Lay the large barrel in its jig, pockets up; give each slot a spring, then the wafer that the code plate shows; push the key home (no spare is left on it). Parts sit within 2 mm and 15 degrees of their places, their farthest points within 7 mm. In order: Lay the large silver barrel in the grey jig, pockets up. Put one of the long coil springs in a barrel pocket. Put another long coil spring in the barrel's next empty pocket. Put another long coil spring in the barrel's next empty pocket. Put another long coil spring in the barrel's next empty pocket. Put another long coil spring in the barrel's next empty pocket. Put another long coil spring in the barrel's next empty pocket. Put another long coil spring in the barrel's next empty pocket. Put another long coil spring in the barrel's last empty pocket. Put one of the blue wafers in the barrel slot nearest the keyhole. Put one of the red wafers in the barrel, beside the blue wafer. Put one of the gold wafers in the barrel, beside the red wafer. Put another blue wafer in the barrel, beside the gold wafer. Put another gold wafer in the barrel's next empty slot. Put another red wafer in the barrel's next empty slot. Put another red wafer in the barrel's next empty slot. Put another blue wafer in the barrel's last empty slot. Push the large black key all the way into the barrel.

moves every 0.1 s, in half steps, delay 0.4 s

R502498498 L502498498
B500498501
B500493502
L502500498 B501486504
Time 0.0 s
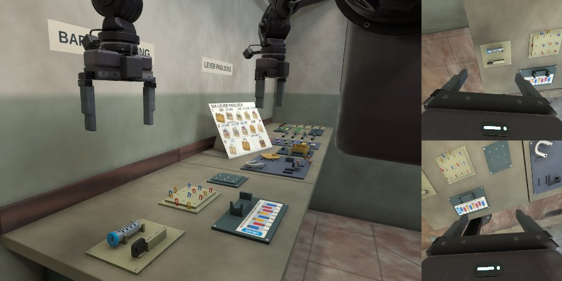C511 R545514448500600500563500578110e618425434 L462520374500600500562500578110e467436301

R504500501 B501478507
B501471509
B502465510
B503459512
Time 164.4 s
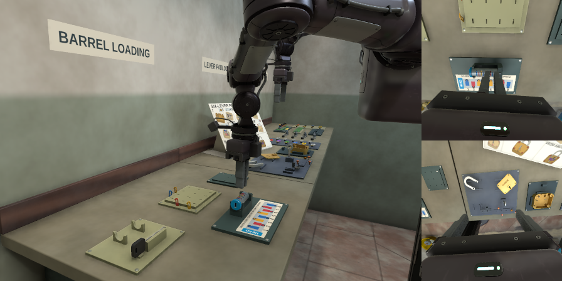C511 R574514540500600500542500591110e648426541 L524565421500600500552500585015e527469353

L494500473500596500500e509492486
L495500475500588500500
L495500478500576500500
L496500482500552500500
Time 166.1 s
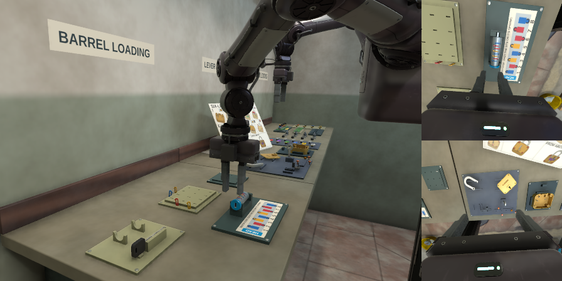C511 R574514540500600500542500591110e648426541 L516563406500600500590500457027e533465341

L421506427
L421508427
L421510429
L425514434
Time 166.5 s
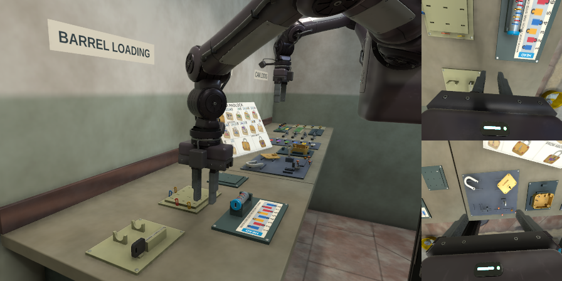C511 R574514539500600500542500591110e648426541 L499564390500600500590500457027e538466335

L432516441
L452518457
L474518475
L490512490
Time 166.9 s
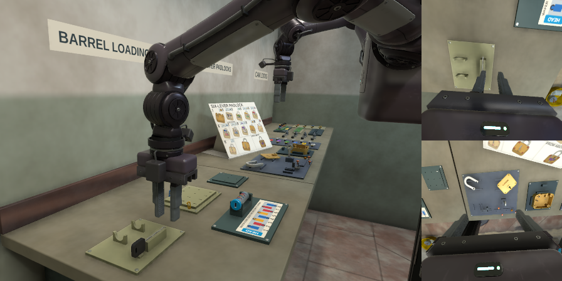C511 R574514539500600500542500591110e648426541 L480566374500600500590500457027e537467335

L499506496
L504502499
hold
hold
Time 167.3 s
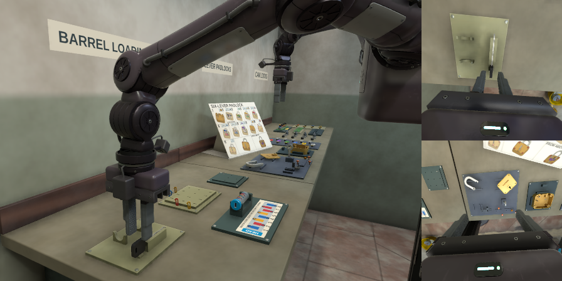C511 R574514539500600500542500591110e648426541 L471571366500600500590500457027e534469340

hold
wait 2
L505496503
hold
hold
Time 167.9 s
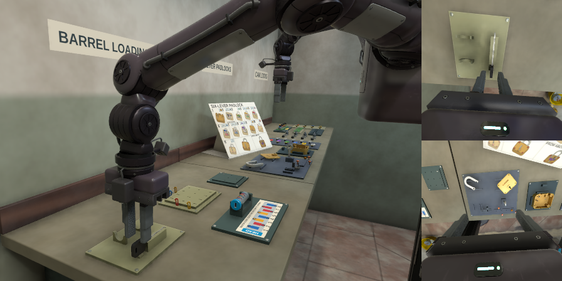C511 R574514539500600500542500591110e648426541 L471571365500600500590500457027e533470340

L502498500
hold
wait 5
L502508500
L502520500
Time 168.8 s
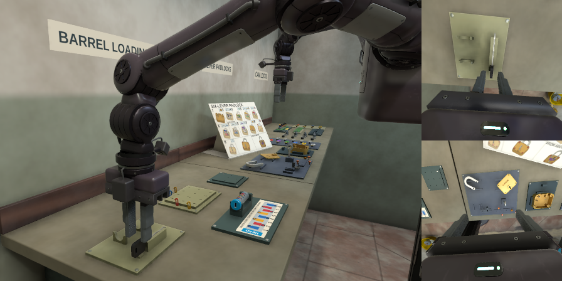C511 R574514539500600500542500591110e648426541 L471571366500600500590500457027e533469340

L502524502e491520508
L502522502e493522508
L504518499
L502514500
L502508500
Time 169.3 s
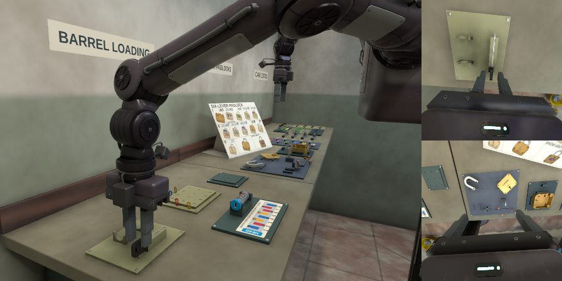C511 R574514539500600500542500591110e648426541 L471574366500600500590500457027e533471340

L502502502
L502500502
hold
hold
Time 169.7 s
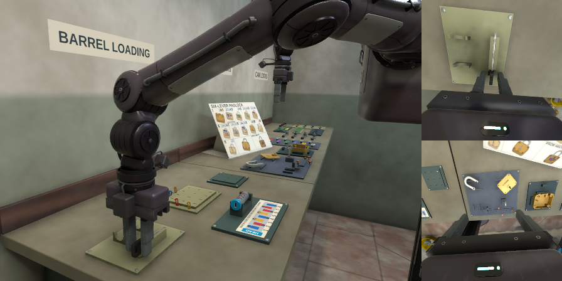C511 R574514539500600500542500591110e648426541 L471579366500600500590500457027e532474341

L504498499500500500473
hold
hold
hold
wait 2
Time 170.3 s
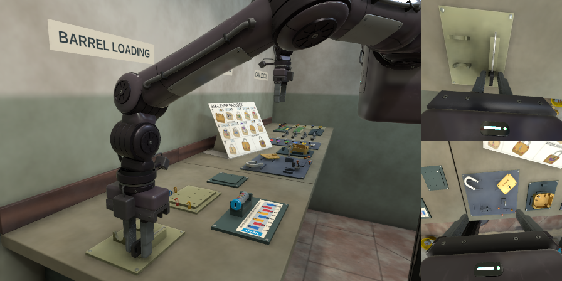C511 R574514539500600500542500591110e648426541 L471579366500600500590500457027e532474341

L502496500
L502486500
L504474501
L516464507
L532460514
